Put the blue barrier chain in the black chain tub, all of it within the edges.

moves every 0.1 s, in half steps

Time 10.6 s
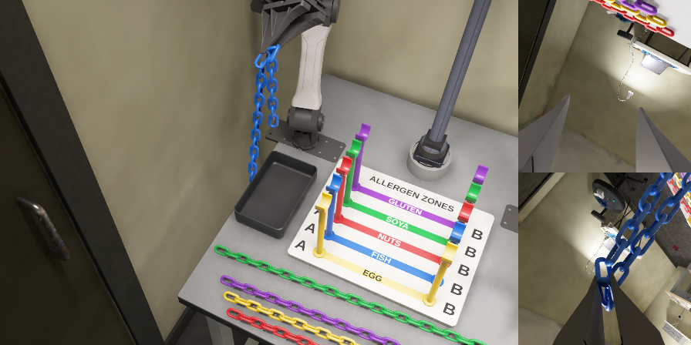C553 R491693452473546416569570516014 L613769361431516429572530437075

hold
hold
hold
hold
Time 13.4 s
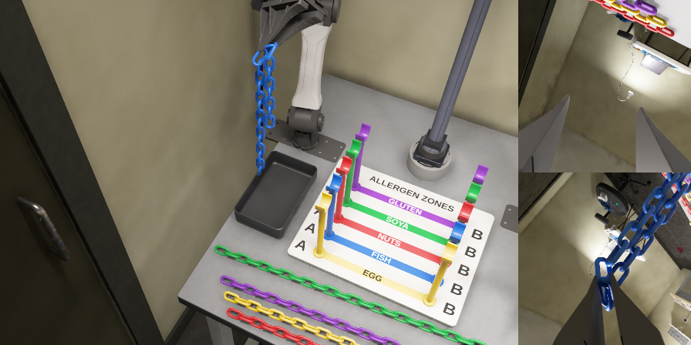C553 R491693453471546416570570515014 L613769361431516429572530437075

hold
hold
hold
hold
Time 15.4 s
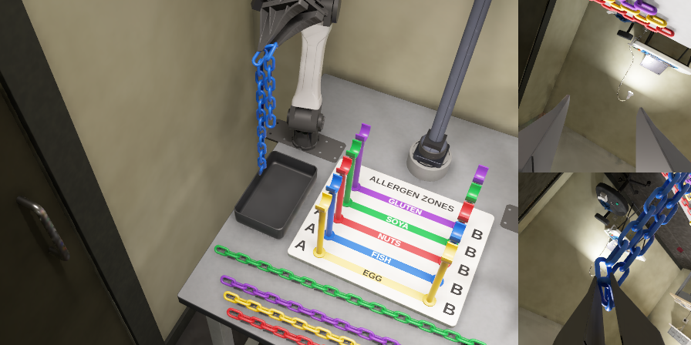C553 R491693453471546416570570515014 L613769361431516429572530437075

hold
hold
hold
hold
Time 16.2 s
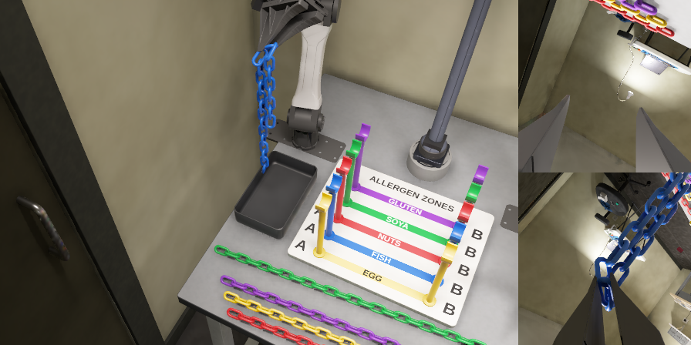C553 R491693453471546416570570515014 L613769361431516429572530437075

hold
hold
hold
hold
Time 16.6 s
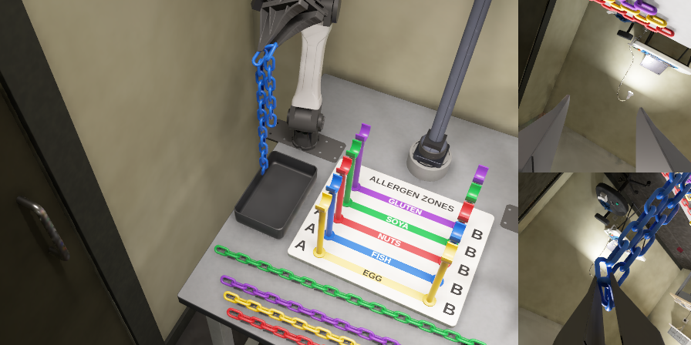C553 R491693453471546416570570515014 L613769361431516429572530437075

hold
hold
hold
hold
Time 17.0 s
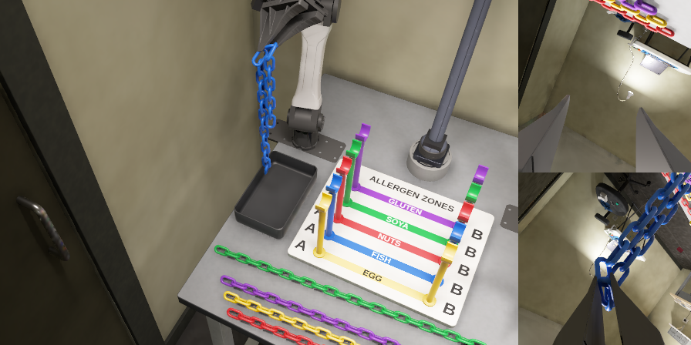C553 R491693453471546416570570515014 L613769361431516429572530437075

hold
R499528503507502496500
R503552505514500493500
R508590507524498490500
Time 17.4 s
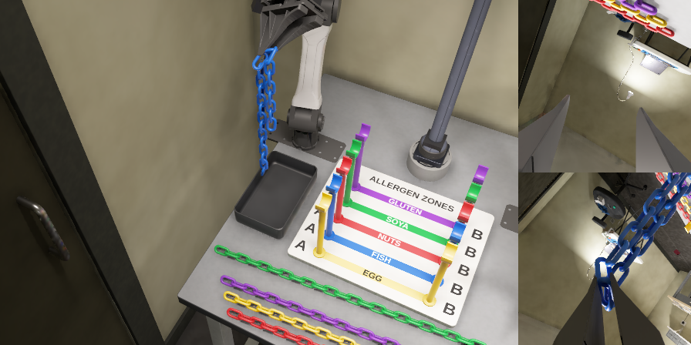C553 R491696453471550418570569518014 L613769361431516429572530437075

R516616510530494488500
R521636512534492488500
R526646512535490485500
R528646511535490485500
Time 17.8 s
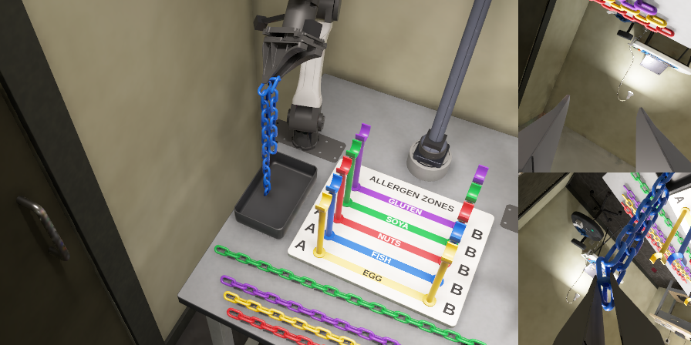C553 R493717456477567430573560533014 L613769361431516429572530437075

R526646512533492486500
R525646515533492486500
R527646518531490487500
R526644521530492488500
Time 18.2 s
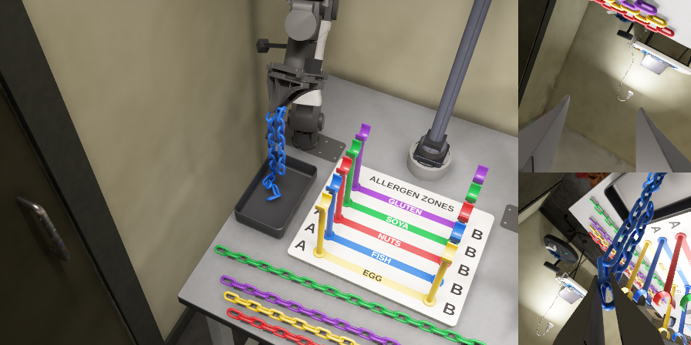C553 R496736460483580442575549545014 L613769361431516429572530437075

R525646519526492489500
R521648512520492490500
R513648500513496491500
R501644475510500493500
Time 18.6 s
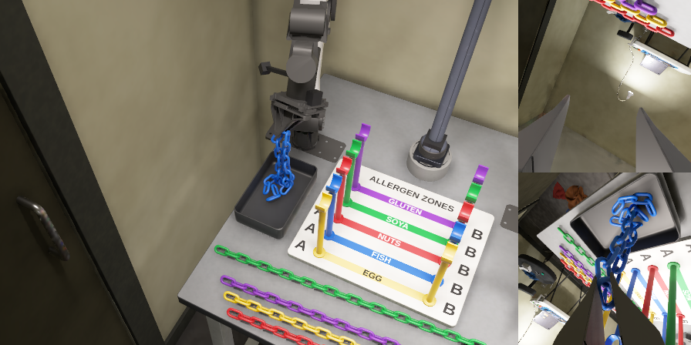C553 R499761465489590457575536555014 L613769361431516429572530437075

R488636448505504496500
R475626421498508496500
R464614404495510498500
R455602391488510499500
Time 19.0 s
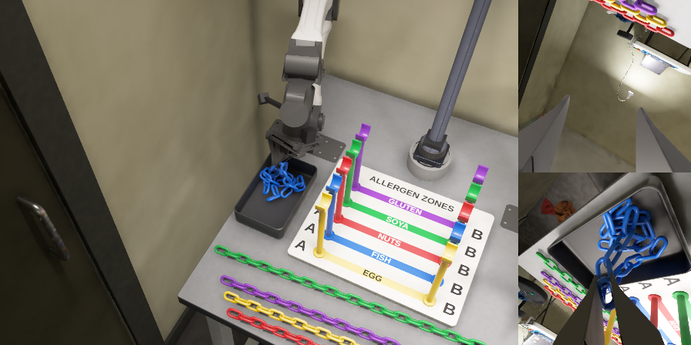C553 R497779461489593465578529555014 L613769361431516429572530437075

R450588384485508501500
R451570386483506502500
R454556398486504503500
R466534421
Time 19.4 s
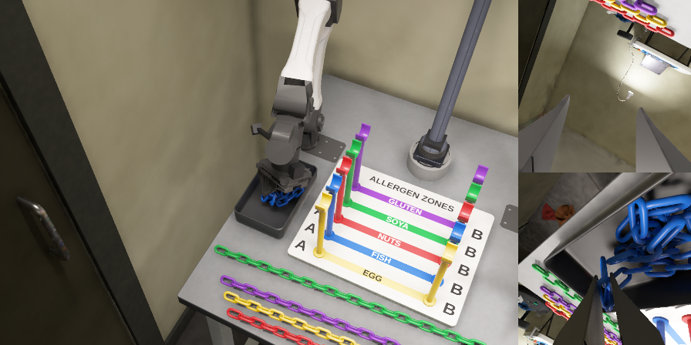C553 R490792448488593466581529551014 L613769361431516429572530437075

R477516444
hold
hold
hold
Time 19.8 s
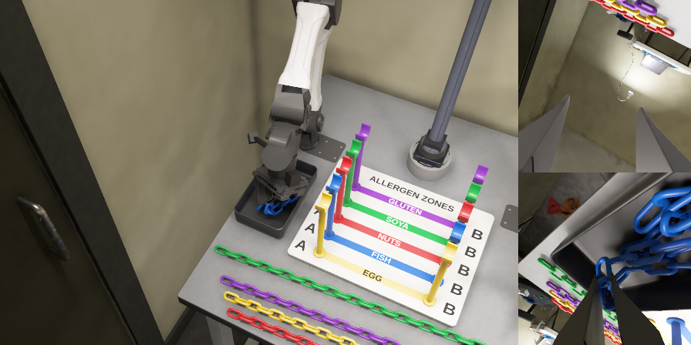C553 R488792443486591462581532549014 L613769361431516429572530437075

R497506490497498499520
R498506492
hold
hold
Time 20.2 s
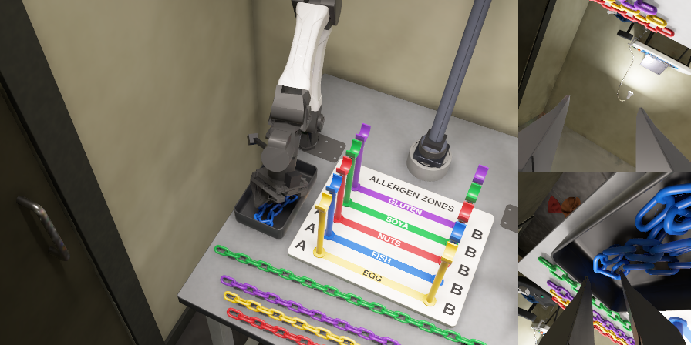C553 R488792443486591461581533549034 L613769361431516429572530437075

R498500496499498498504
R502484499
R504458503497498499515
R504418507
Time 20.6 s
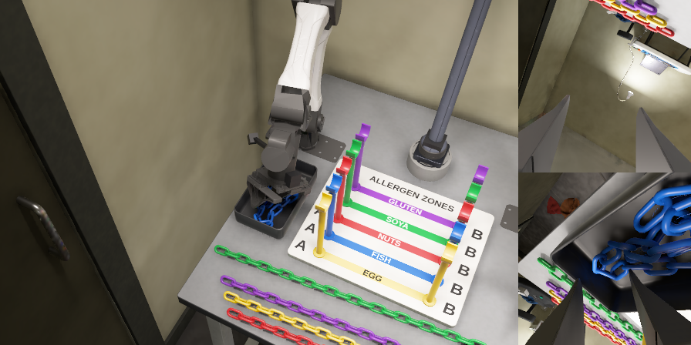C553 R488792443487592462581532549053 L613769361431516429572530437075

R507378510497498499522
R507352510
R511356519
R515390531
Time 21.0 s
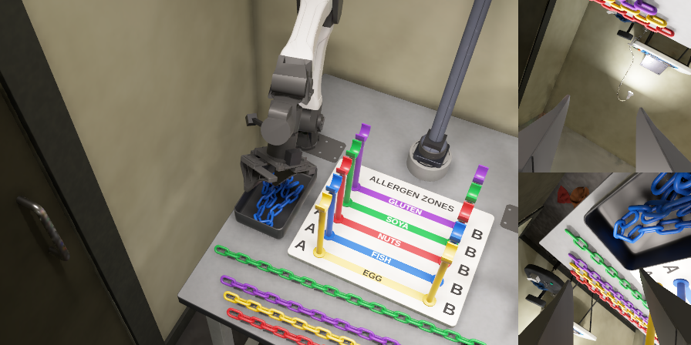C553 R488771441485589456580537547075 L613769361431516429572530437075

R518430538
R518462536
hold
hold
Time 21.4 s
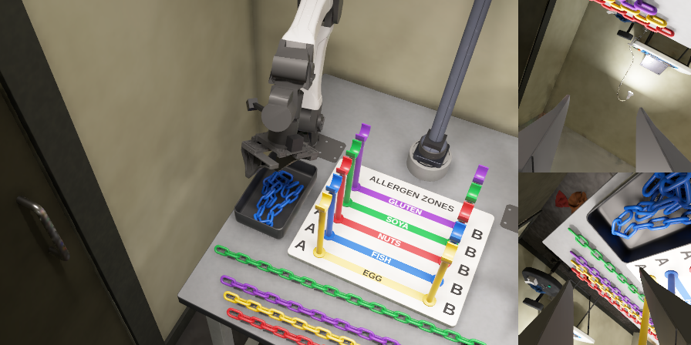C553 R489766445486591461581533549075 L613769361431516429572530437075

hold
hold
R504486500497500499500
hold
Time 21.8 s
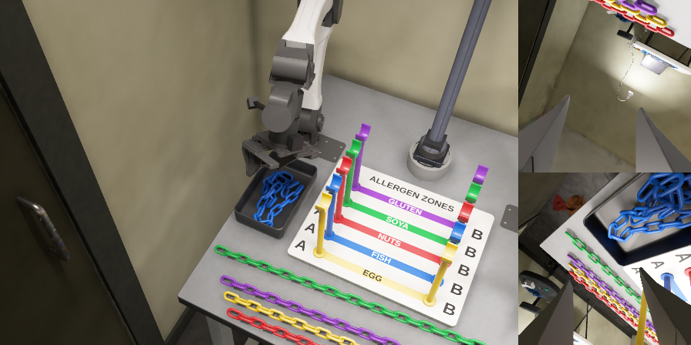C553 R489767446487592462581532550075 L613769361431516429572530437075

hold
hold
R505486496
hold
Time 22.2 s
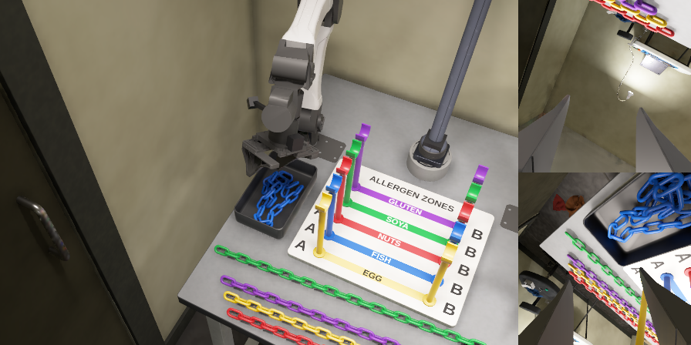C553 R489767446487592462581532550075 L613769361431516429572530437075

hold
hold
hold
hold
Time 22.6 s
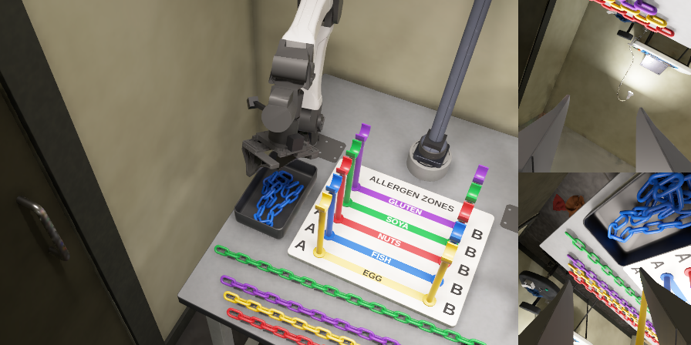C553 R489767446487592462581532550075 L613769361431516429572530437075

done
